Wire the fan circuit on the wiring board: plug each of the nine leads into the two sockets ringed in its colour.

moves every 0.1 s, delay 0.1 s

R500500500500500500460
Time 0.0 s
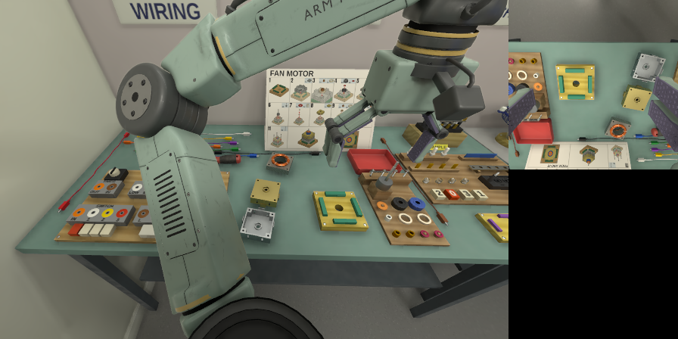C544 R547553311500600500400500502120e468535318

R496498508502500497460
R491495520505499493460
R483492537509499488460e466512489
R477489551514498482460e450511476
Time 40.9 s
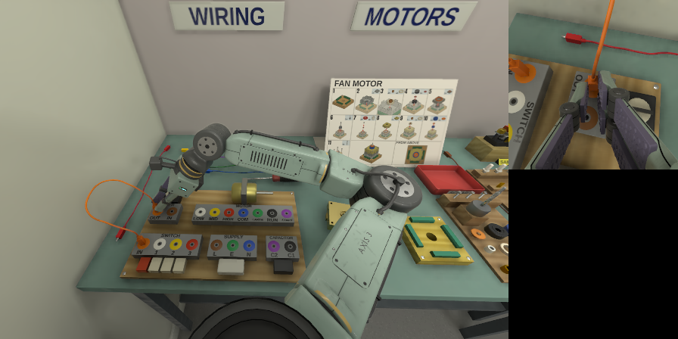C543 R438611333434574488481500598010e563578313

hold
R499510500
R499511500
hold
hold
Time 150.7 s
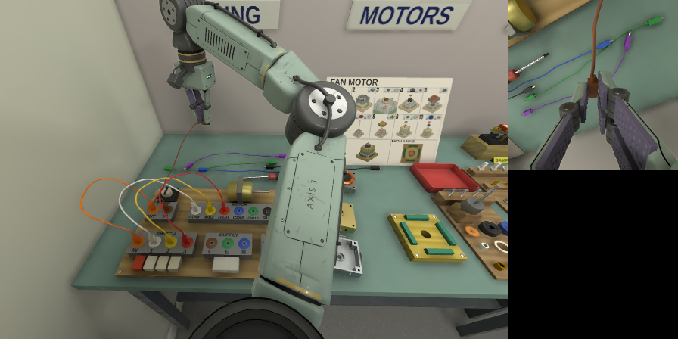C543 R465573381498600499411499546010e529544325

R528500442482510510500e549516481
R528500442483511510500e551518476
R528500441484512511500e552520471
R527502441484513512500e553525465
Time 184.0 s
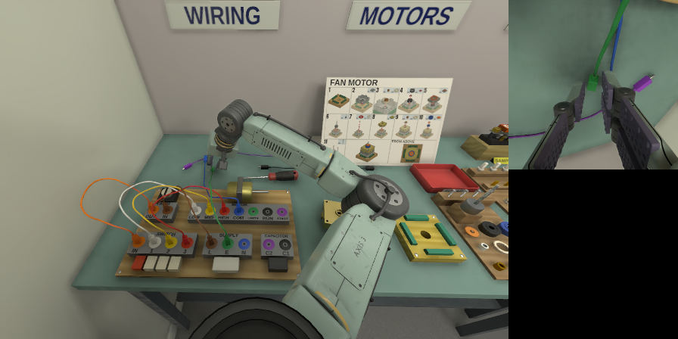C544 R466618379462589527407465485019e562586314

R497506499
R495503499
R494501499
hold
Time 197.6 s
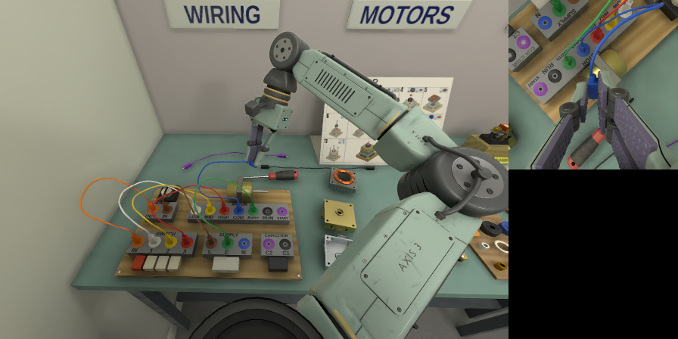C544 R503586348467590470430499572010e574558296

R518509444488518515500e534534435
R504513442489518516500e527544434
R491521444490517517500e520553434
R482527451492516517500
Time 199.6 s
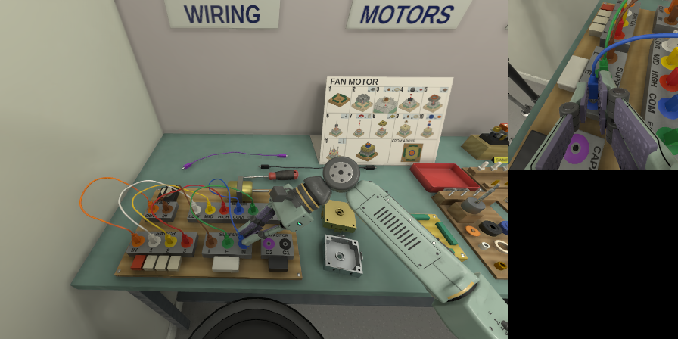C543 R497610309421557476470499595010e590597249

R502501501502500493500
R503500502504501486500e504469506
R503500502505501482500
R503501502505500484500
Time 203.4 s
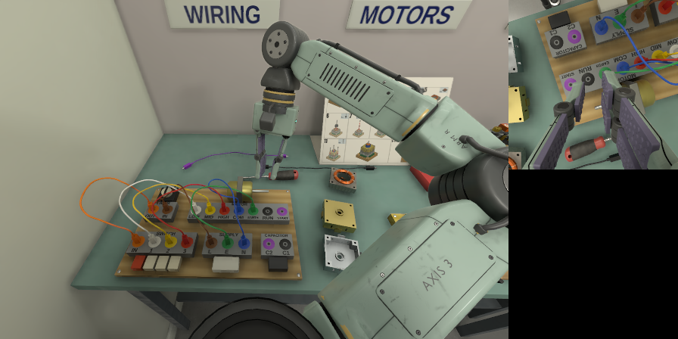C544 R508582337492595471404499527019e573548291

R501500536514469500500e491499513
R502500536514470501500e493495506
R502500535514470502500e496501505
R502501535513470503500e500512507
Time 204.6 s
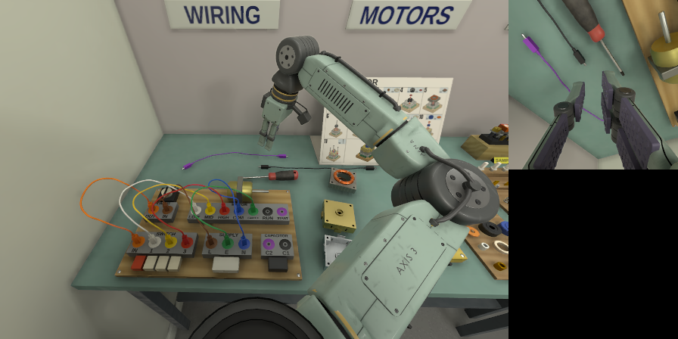C544 R511592377477597512450499413019e573565300

R503532513504472511500
R502530511503475510500
R502526509502482507500
R501521508501489504500
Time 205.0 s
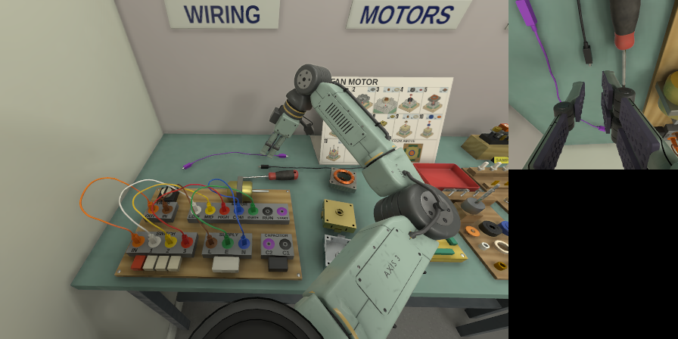C544 R512605383458591505489500401019e572581303

R501512505500495502500
hold
hold
hold
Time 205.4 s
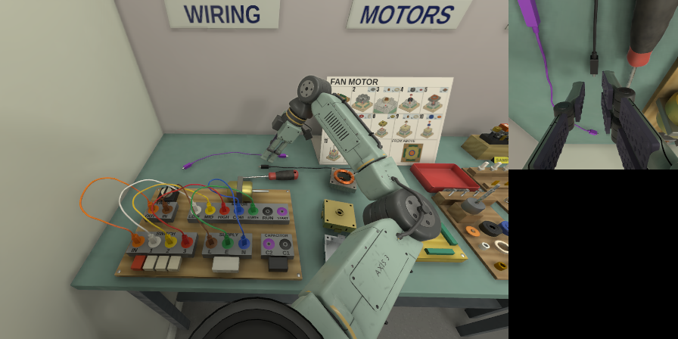C544 R513610385454589500499500400019e571585305

hold
hold
R500507500
R499513499e502504497
R499517499
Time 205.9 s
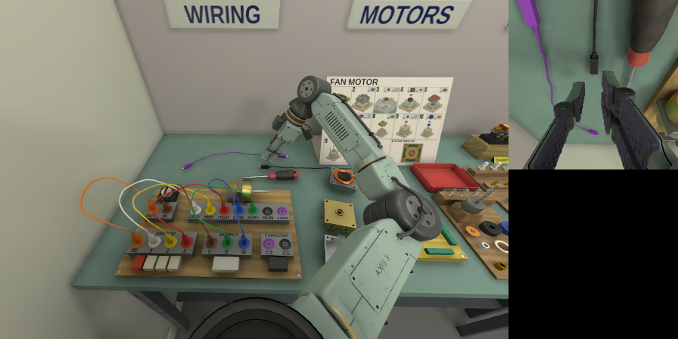C543 R513611385454589501499500400019e571586305

R500516500
R500516500
R500512500
R500509500
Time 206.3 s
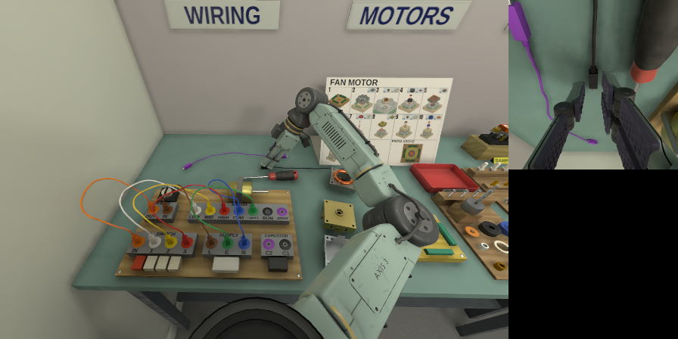C544 R512619385454589501499500400019e571589304

R500506500
hold
R500502500500500500481
hold
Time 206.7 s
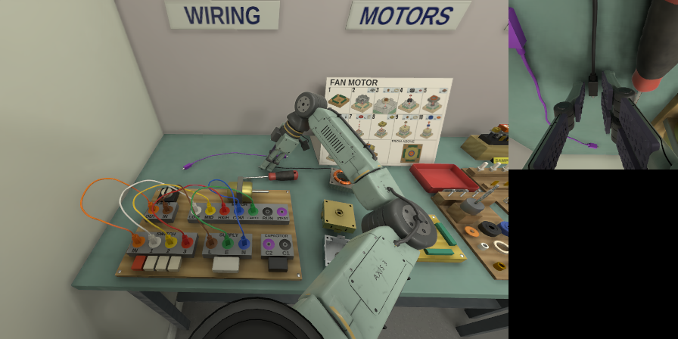C543 R512621385454589501499500400019e571591303

hold
hold
hold
hold
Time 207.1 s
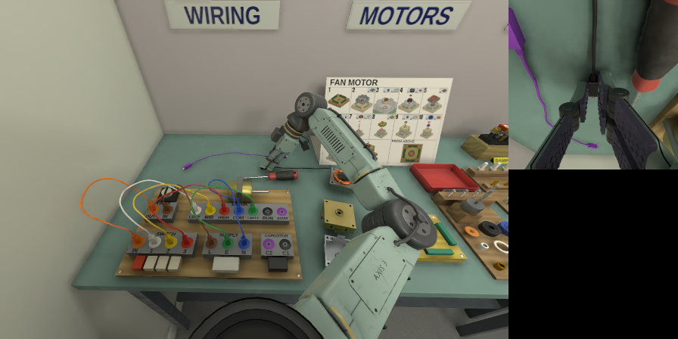C543 R512621385454589501499500400011e571591303

hold
hold
R504489501
R509475501
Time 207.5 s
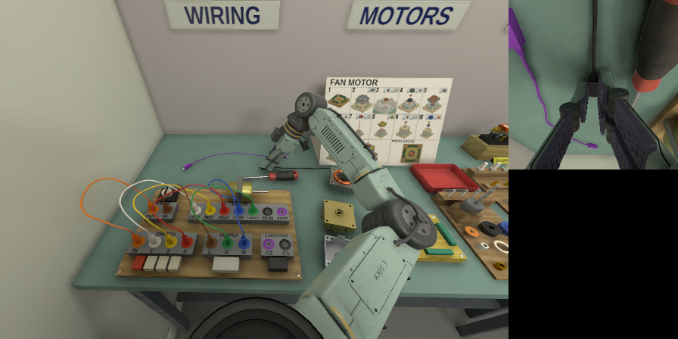C543 R512621385454589501499500400010e571591303

R514456500e501472503
R514445500e499465505
R500441504e491465512
R480449509e483469518
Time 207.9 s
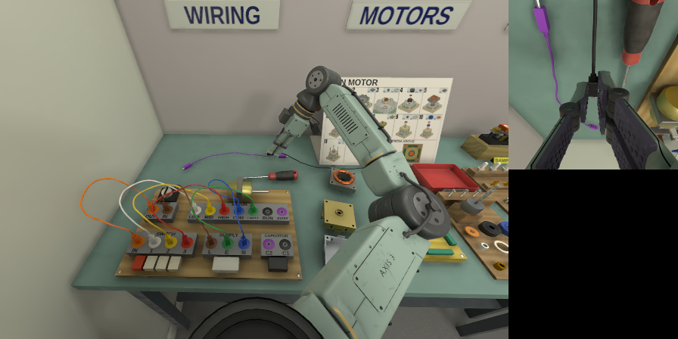C543 R518602385454589501499500400010e571581304

R459464514500501499500e476472524
R446480516500505497500e472479526
R441490517500513493500e472479522
R441493517499522490500e469475521
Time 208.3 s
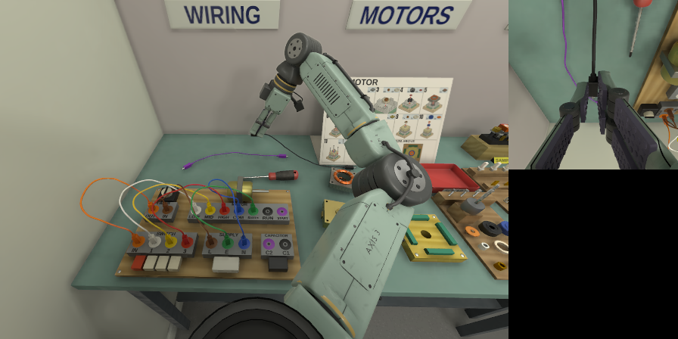C544 R500588391457590502494500400010e562570313

R445493515498527488500e464471521
R448494515497528488500e456471522
R449495515495529488500e446469522
R450496515494529488500
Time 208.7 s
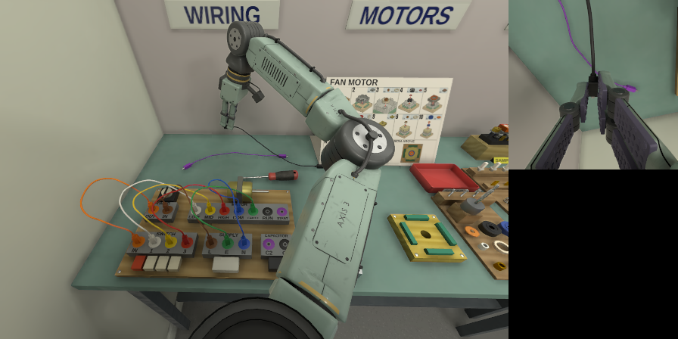C544 R477586397477597511457500410010e546558322

R449495515492529489500
R452495512491529490500
R470497497491528491500
R492499480490528492500e477493500
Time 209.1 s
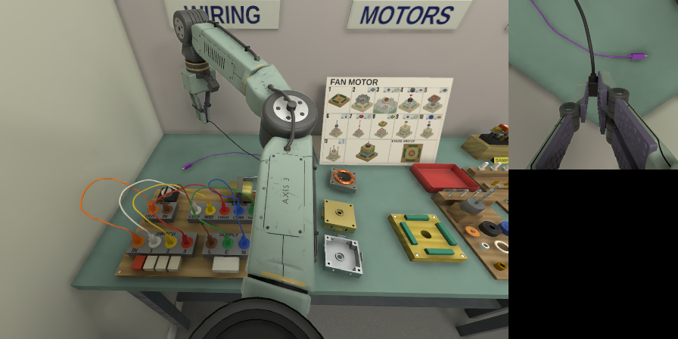C544 R457583402496600504424499435010e515550331

R517501471489529493500e508495497
R532504467487529495500e526498497
R539506466486529496500
R541505466485528498500
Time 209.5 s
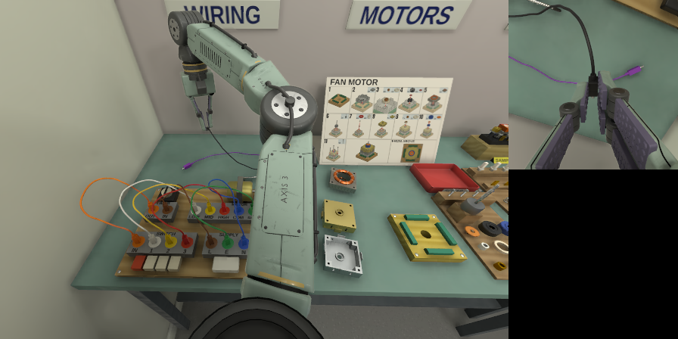C544 R464584390504599488404500471010e515548330

R542505465484529499500
R541505466484528501500e546507487
R542506465485529502500e552508481
R543506465485529503500e554509476
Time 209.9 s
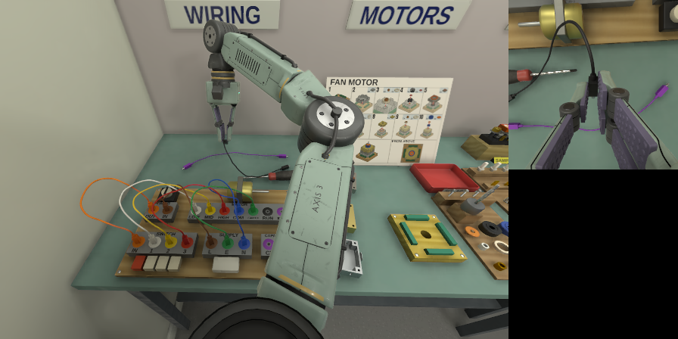C544 R481587376496595468401500513010e533550326

R542506465486529505500e556512470
R542505465486529507500e557513464
R543505463487529508500e558515456
R543505462488529509500e557516448
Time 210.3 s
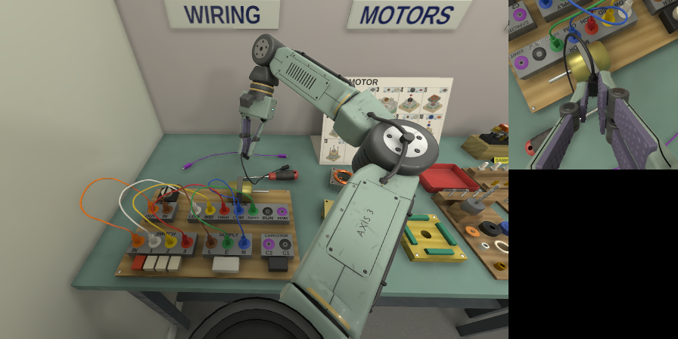C544 R498589361473586457415500552010e556554314

R542506462489528511500e554518439
R542507462490529512500
R539512460491528513500
R532517461493527512500
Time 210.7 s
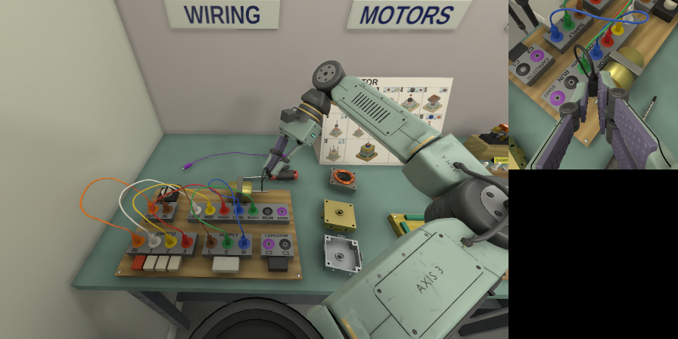C544 R515592346444574463444499583010e579561289

R510526469495522510500e523527439
R488532479497515508500e513525458
R476525488498507504500
R478515493499503502500
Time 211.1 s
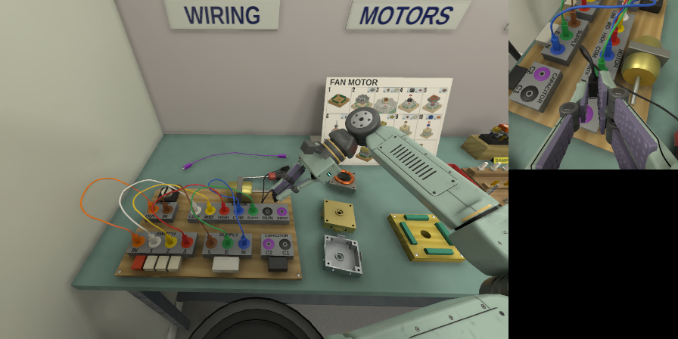C543 R517603334427563476468500595010e590573264

R487505496
hold
R500500500
hold
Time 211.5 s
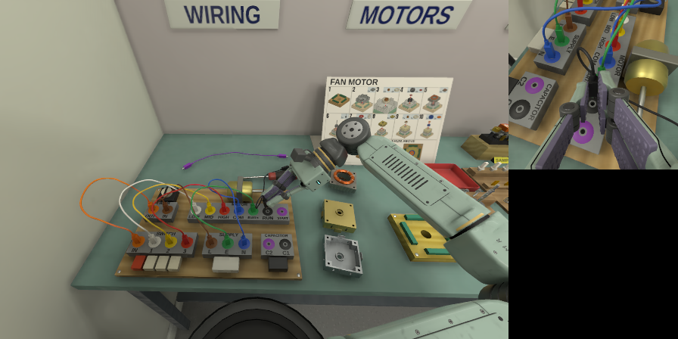C544 R512605333426563477470500595010e590575263

hold
hold
hold
hold
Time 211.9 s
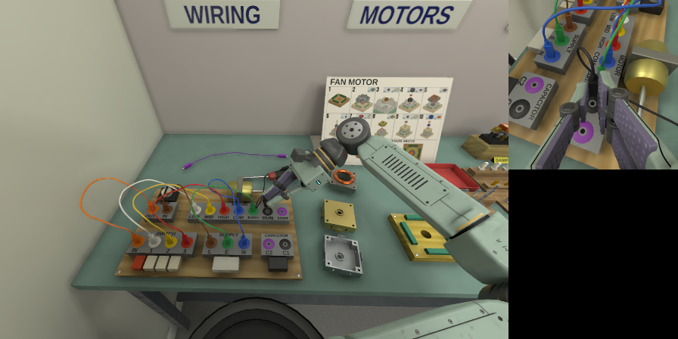C544 R512605333426563477470500595010e590575263

hold
R501506500
R502511500
R502511500
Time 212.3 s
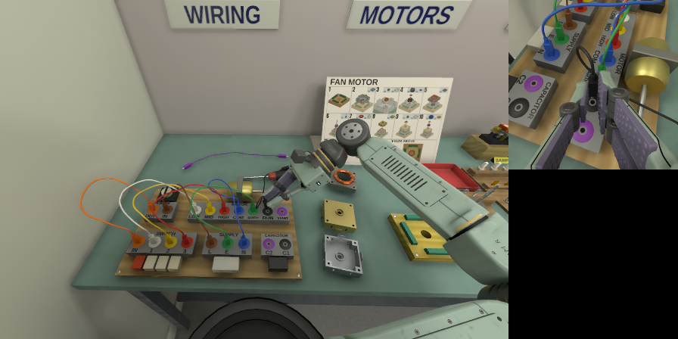C543 R512607333426563477470500595010e590576263

R501508500
R500505500
R500504500
hold
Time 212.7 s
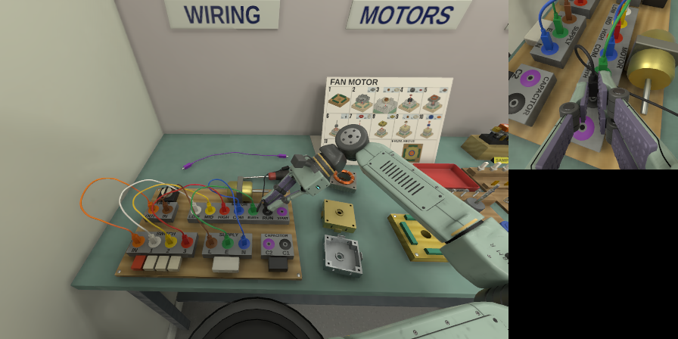C543 R513610333425562477470499595010e590578263

R500503500
hold
hold
R501502501502500494500
R503501501503500489500
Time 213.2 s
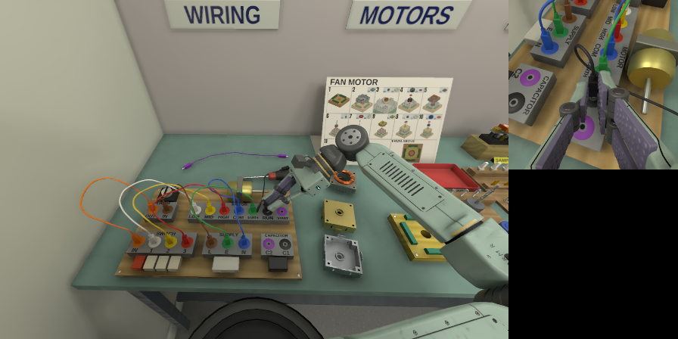C543 R513610333425563477470499595010e590578263

R504501502504501486500
R504502502504501487500e498475499
R503505501503500491500e498482500
R501509501
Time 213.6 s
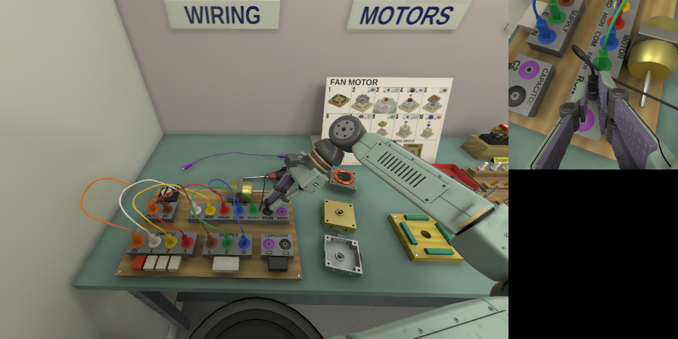C543 R514610333437575481470499595010e590570263

R501511501
R501512501
R500509500
hold
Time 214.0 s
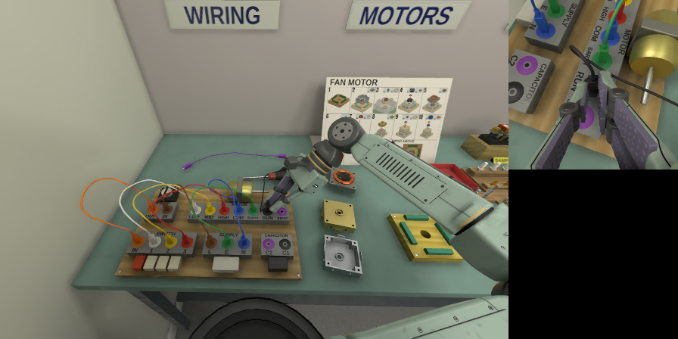C543 R514611333437575481470499595010e590570263

hold
R499503500
R499499500
R499498500
hold
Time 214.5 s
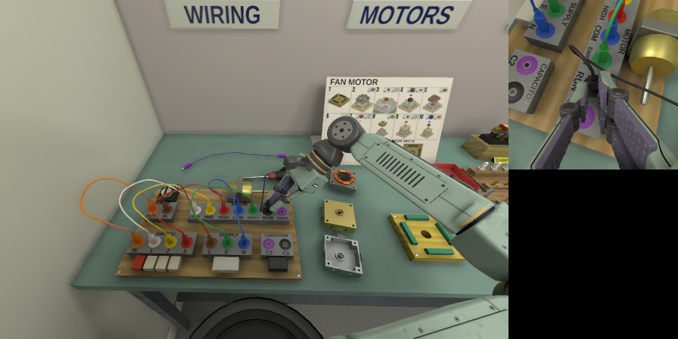C544 R514611333438576481470500595010e590569262

hold
R500498500
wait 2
R500499500
R500500500500500501510
R500501500500500501509
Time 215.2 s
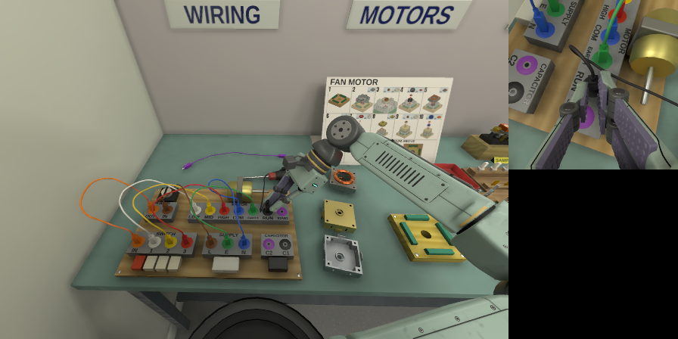C544 R514611333439577481470500595010e589568263

hold
hold
R501499500
R507489502
